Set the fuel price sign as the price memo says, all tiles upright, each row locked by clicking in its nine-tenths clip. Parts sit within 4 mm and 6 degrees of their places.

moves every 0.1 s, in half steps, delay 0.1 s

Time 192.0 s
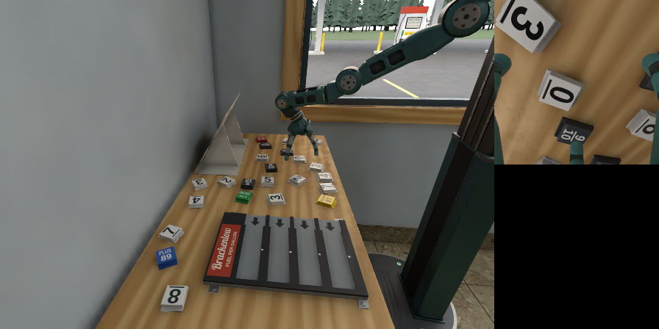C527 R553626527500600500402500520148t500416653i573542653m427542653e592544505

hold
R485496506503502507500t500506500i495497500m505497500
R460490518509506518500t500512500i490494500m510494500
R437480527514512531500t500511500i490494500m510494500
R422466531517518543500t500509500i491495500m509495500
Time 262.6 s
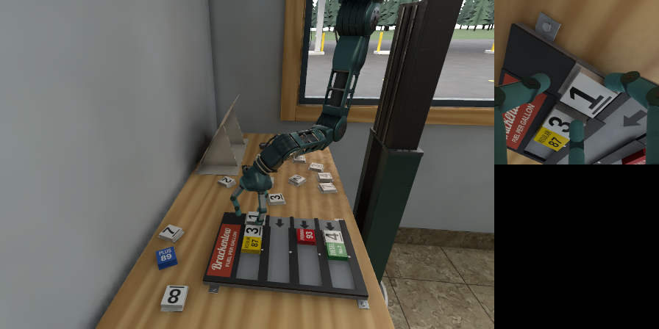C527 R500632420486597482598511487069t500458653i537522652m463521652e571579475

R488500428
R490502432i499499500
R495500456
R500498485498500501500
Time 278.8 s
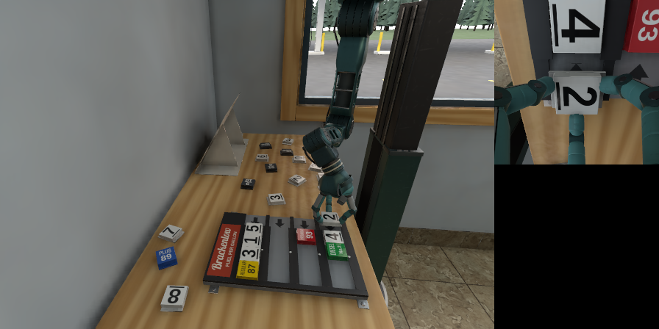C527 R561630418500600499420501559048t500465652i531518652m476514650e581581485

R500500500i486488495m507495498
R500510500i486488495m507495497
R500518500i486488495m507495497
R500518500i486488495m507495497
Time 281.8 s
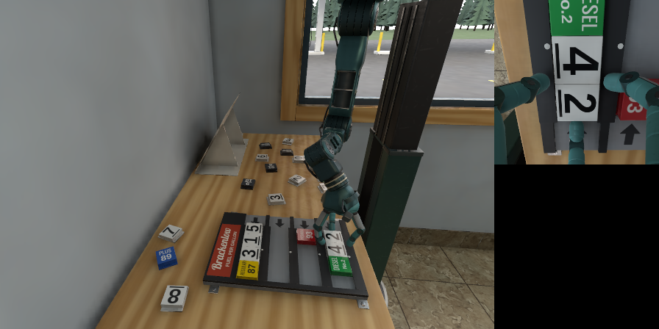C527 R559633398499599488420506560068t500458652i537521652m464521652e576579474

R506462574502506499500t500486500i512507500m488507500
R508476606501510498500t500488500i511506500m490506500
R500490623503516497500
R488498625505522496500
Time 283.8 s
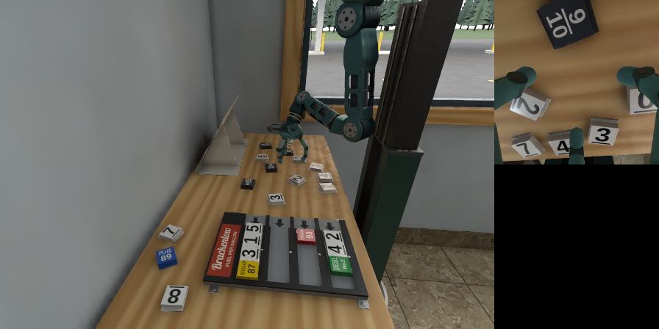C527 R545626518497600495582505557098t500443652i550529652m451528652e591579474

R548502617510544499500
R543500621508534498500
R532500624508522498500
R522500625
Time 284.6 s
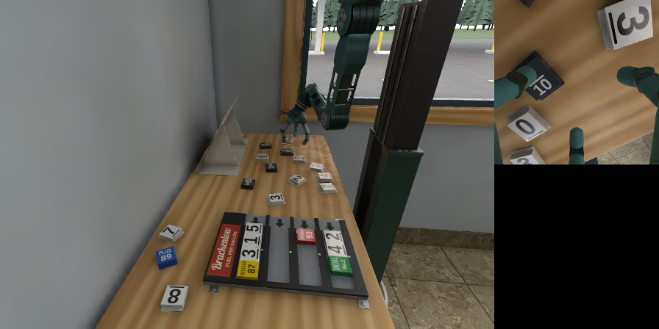C527 R556626568498600504594501533098t500443652i550529652m451528652e582579507

R486516592497462497500
R492524561495470497500
R496518528498482499500
R500506506500492500500
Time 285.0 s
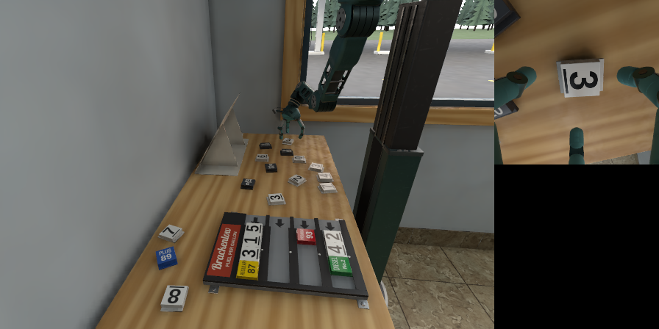C527 R553630590500600500581500559098t500443652i550529652m451528652e577567535

hold
hold
R500500500
hold
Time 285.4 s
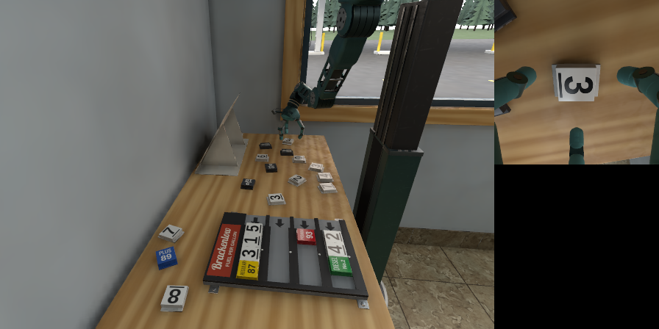C527 R553630589500600500580500560098t500443652i550529652m451528652e577567535

R500508500t500506500i495497500m505497500
R499524498t500511500i490494500m509495500
R499530498t500512500i489494500m511494500
R498524501t500512500i489494500m510494500
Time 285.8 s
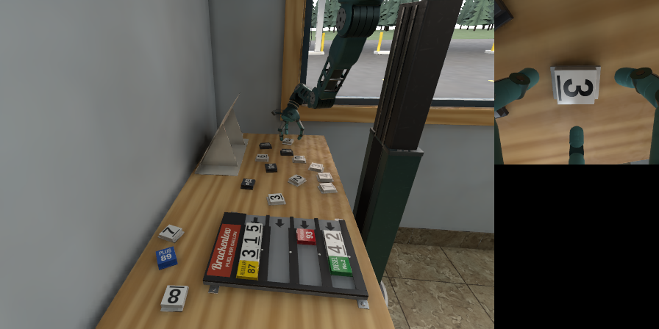C527 R553633590500600500580500560088t500448652i545526652m455526652e577567535

R498514501t500511500i490494500m510494500
R500506500t500511500i490494500m510494500
Rt500512500i490494500m510494500
Rm510494500
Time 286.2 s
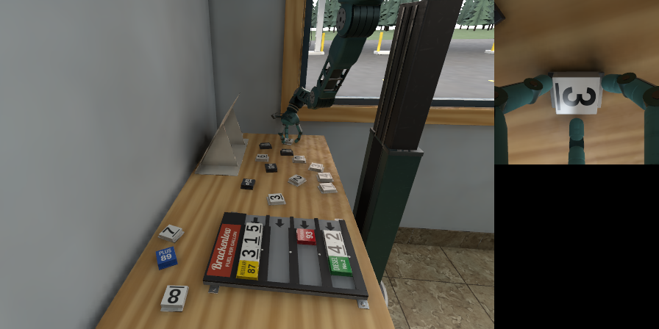C527 R553637590500600500580500560056t500464653i532519652m469518652e577567536

Rt500502499i497498499m502499499
Rt500506497i490494496m505497497
Rt500511496i484491494m510495495
Rt500513496i483490494m511494496
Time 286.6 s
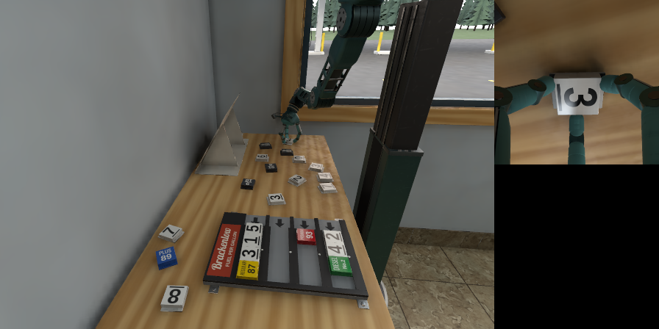C527 R553637589500600500580500560051t500465652i532518652m474515651e577567536

hold
R501488496500502500500m509495497
R502462487502508499500
R507448469504518501500
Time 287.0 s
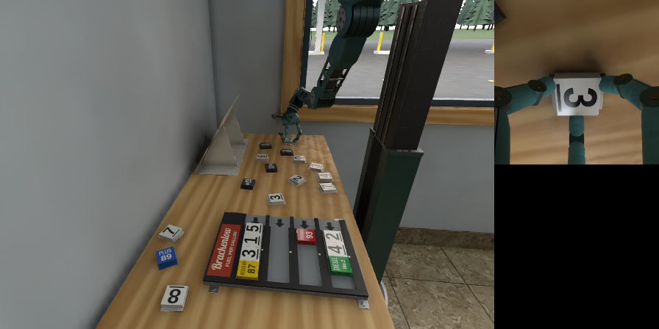C527 R553634589500600500581500559050t500465652i531518652m475515651e577568533

R513454440507532504500
R518462417507540504500
R521476399506540505500
R521490385503536503500
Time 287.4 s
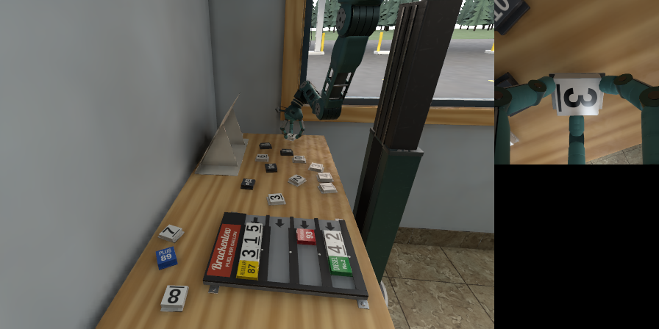C527 R556625575498600506593499538050t500465652i531518652m475515651e582578510

R514500374501524502500
R503502374498512501500
R485502377496498501500
R466502381494484500500i484489494m509496497
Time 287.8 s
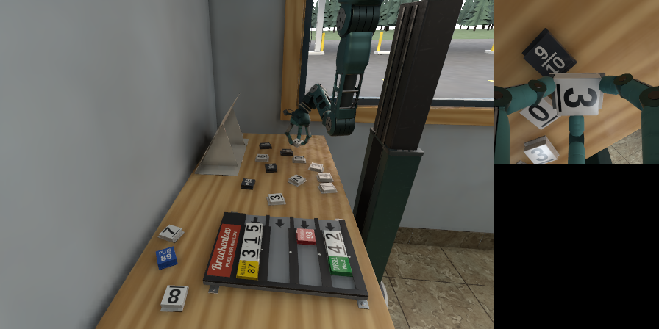C527 R558624548498600507597501524050t500465652i531518652m475515651e585581481

R450502386493468498500i484489494m509496497
R440502393495454497500i484489494m509496497
R435502397495442497500i484489494m509496497
R434500395493434496500i485489494m509496497
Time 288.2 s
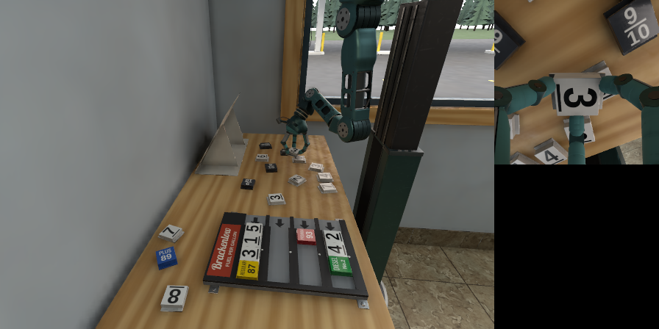C527 R547625523499600503587500549050t500465652i531518652m475515651e594579473

R440500393492430494500i485489494m509496497
R450498390494426494500i485489494m509496497
R464498383494424495500i485489494m509496497
R481498378495424497500i485489494m508496497
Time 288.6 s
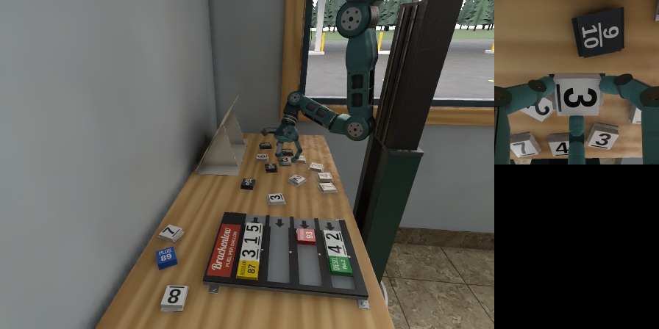C527 R536624502503600500555498583050t500465652i531518652m475515651e597579480

R502498378496424499500i485489494m508496497
R519498379496426499500i485489494
R535500383496428501500i485488494
R549502387497430503500i485488494m508496498
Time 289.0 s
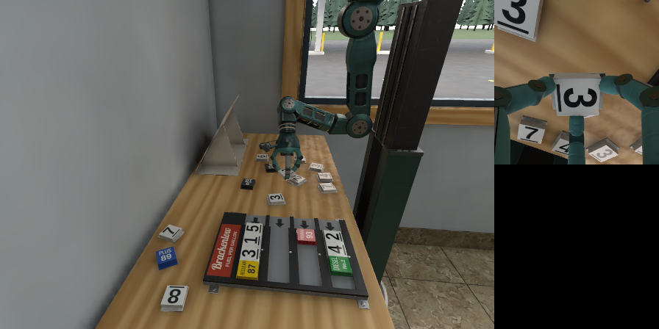C527 R536624476505600502502498600050t500465652i531518652m475515651e598580488

R558502390493434504500i485488494m508496498
R563504393491438505500i485488494m508496498
R565504390492442502500i485488494m509496497
R560502388494446502500i485488494m509496497
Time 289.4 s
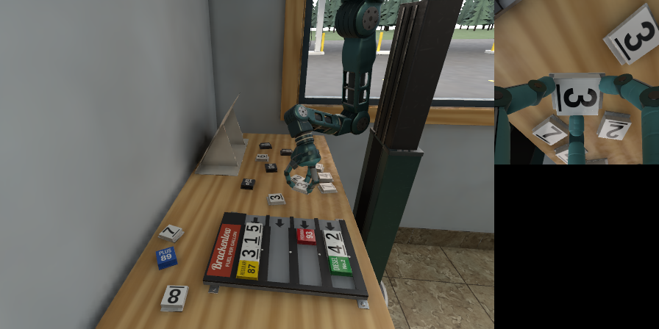C527 R550625449500600501448499586050t500465652i531518652m474515652e595580497

R548502383494454500500i485488494m509496497
R535506381496462499500i485488494m508496497
R520518402498474499500i485488494m508496497
R510530432499484498500i485488494m508496497
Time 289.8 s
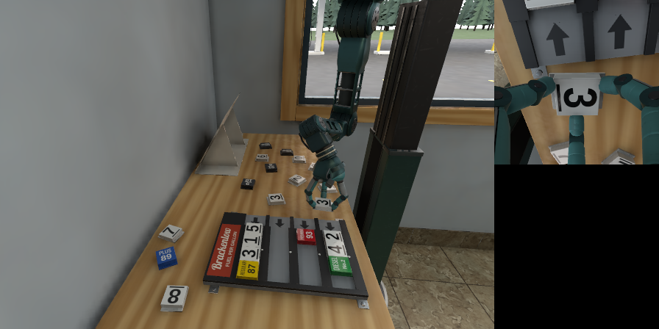C527 R560626424499600499424500565050t500465652i531518652m474515651e583581488

R503524463i485488494m508497497
Ri485488494m508497498
R499500498i485488494m508497498
R500500500498500499500i485488494m508497498
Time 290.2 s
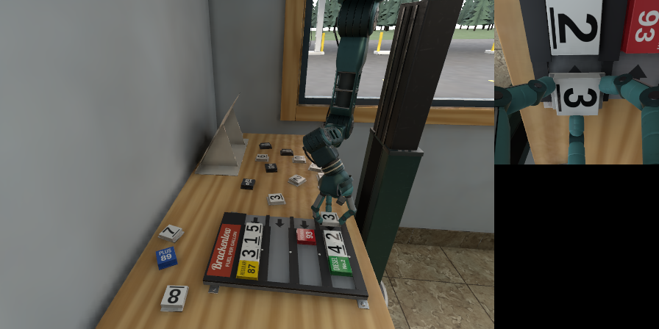C527 R561630417500600499421500561050t500465652i531518652m474515652e581581485

Ri485488494m508497497
Ri485488494m508497497
R500508500i485488494m508497498
R500518500502500499500i485487494m508497498
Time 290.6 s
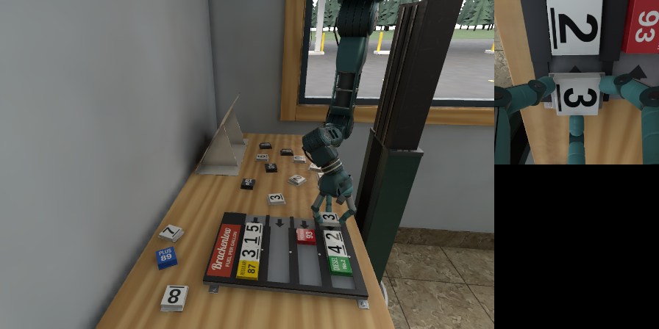C527 R561630417500600498421501561050t500465652i531518652m474515651e581581485

R500518500i485487494m507497498
R502512499t500513496i486487494m508497498
R504508501i486488495m507497498
R506508500i486488495m507497498
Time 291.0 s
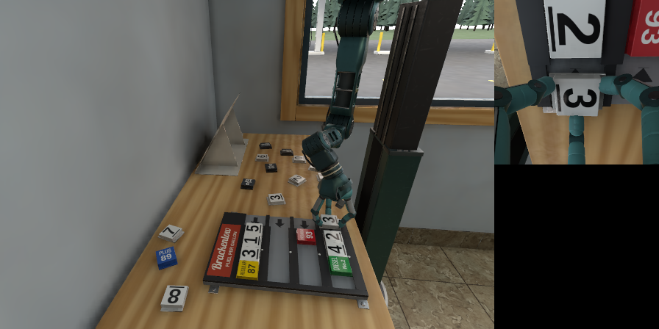C527 R561633417500600499421501561050t500465652i531518651m474515652e581581485

R506506500i486488495m507497498
Ri486487495m507497498
Ri486487495m507497498
Ri486487495m507497498
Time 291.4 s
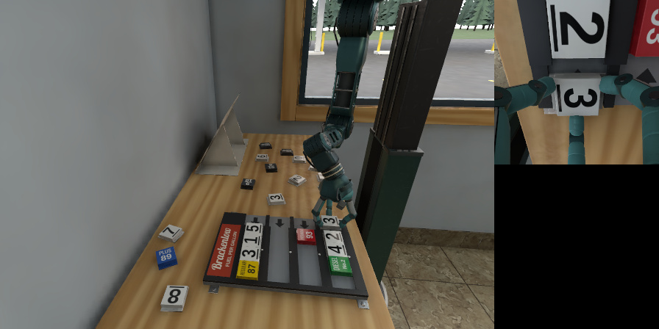C527 R562634417500600499421501561050t500466652i531518652m474515652e581581485

Rt500511497i488489496m506498498
R501502498t500504499i495495499m503499500
R501502496t500499500i501500500m499500500
R498500494t500499500
Rt500498500i501501500m498501500
R498500494t500498500i501501500m498501500
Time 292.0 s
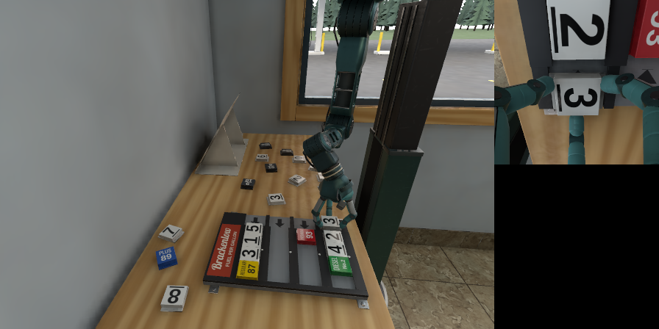C527 R561634417501600499421501561054t500464652i533519652m473515652e581581484

R498500494t500496500i504502500m495503500
R496498487490500501500t500494500i506503500m492505500
R494494473478498505500t500496500
R494494460482498503500i502501500m495503500
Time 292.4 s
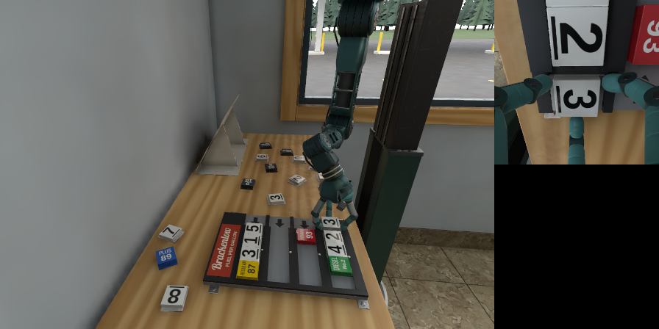C527 R561634414500600494421504561065t500459652i537521652m467519652e581581485

R493498450i499499500
R492500446498500501500
R492500448
R495500464
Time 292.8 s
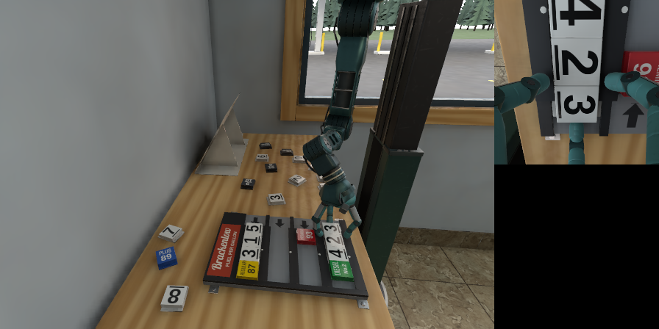C527 R559633404499599488420506560069t500458652i537522652m463521652e578580479

R499498482
hold
hold
R500500500m501499500
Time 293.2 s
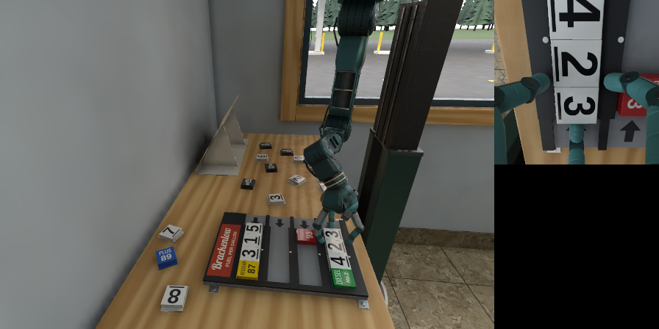C527 R559633399499599488420506560069t500458652i537521652m462522652e576579475

hold
Rm502499500
hold
R495492504t500495500i504502500m497501500
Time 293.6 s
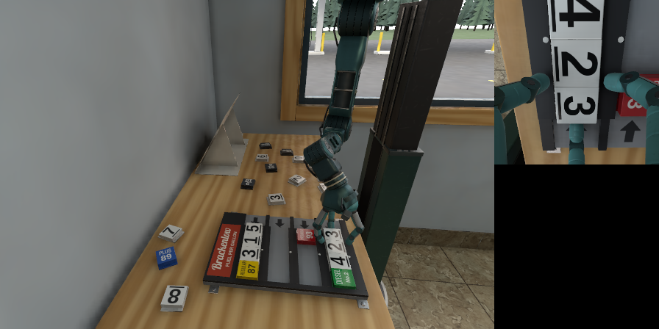C527 R559633399499599488420506560069t500458652i537521652m462522652e577579475

R483470514500504500500t500489500i509505500m491505500
R468458533499512498500t500486500i512507500m487508500
R446466563501520498500m490506500
R433482588503526497500m495503500
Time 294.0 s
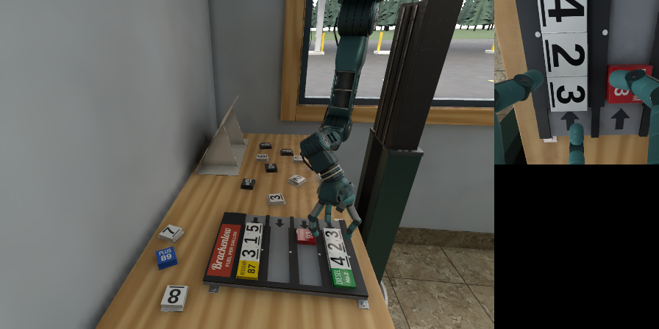C527 R554627404499599487424507565091t500446652i546527652m453527653e577580479

R433492602503530495500
R439500609503532497500
R449504612503532497500
R458504615503534497500
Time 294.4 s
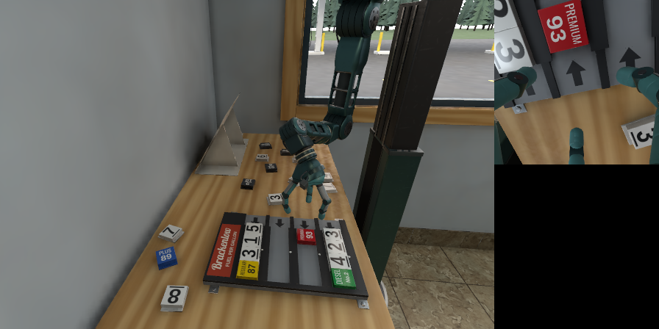C527 R541625424499599489439508579097t500443652i549528652m450529653e580581486

R467504619505538496500
R475504623505540496500
R481504623505542496500
R486504624506544498500
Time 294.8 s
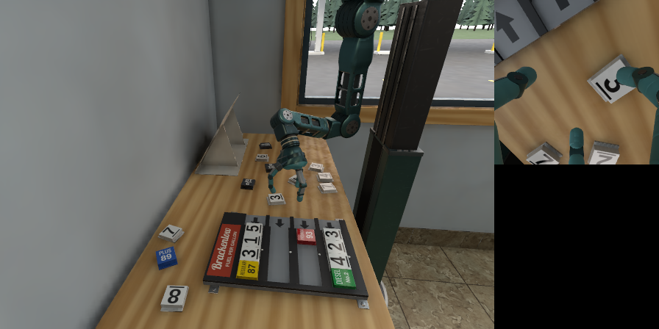C527 R533625453500600490467509594097t500443652i549528652m450529653e591581490

R488504623506548498500
R485502622507550496500
R479502622507552496500
R470504620505552496500
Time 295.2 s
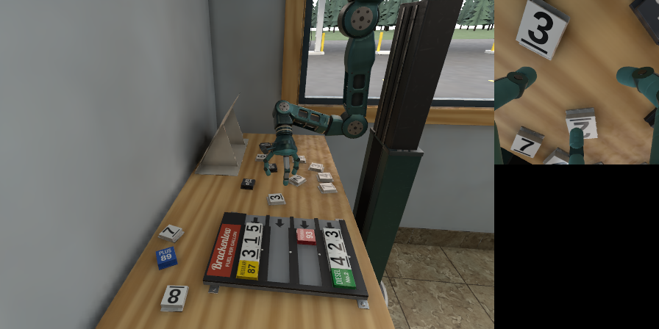C527 R529626480499600493503507600097t500443652i549528652m450529653e593580486

R464504620505550496500
R464502620507544496500
R464500620506540498500
R466500621506538498500
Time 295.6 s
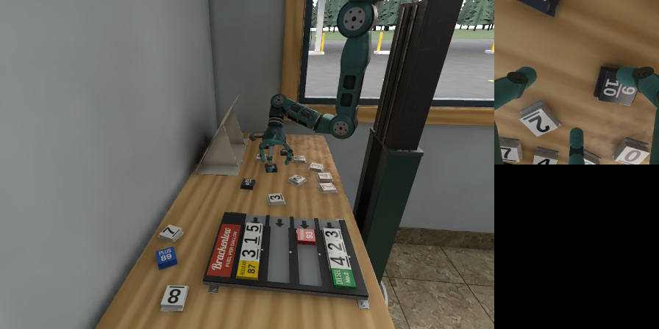C527 R522626506500600495538504592097t500443652i549528652m450529653e582581491

R470502622506536498500
R477502622504532499500
R484500624504530499500
R493500626504528499500
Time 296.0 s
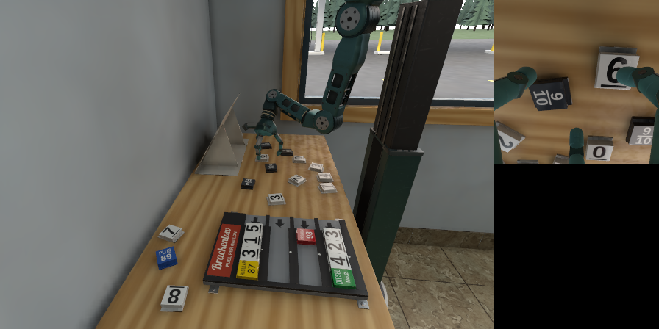C527 R516626533500600497561502579097t500443652i549528652m450529653e571579503

R498500624504526499500
R507500624504524499500
R515502623504524501500
R521508609504522501500
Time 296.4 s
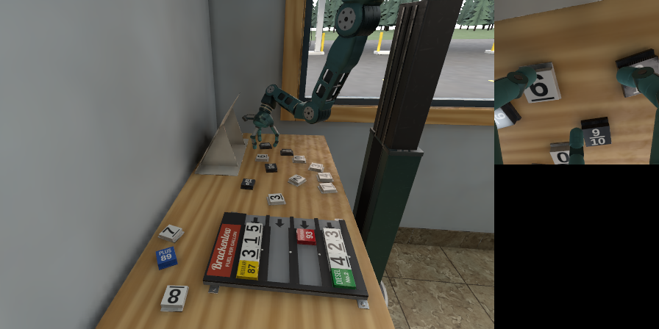C527 R517627561500600499575501566097t500443652i549528652m450529653e565573520

R518520580502516499500
R513522548502510499500
R505512522
hold
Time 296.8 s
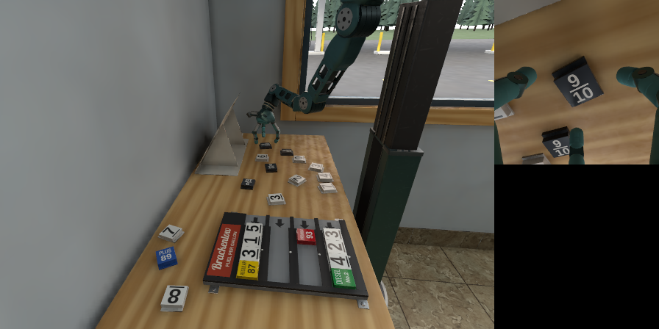C527 R520630576500600499582500557097t500443652i549528652m450529653e564569528

R499500498
hold
hold
R499516498t500502500i498499500m501499500
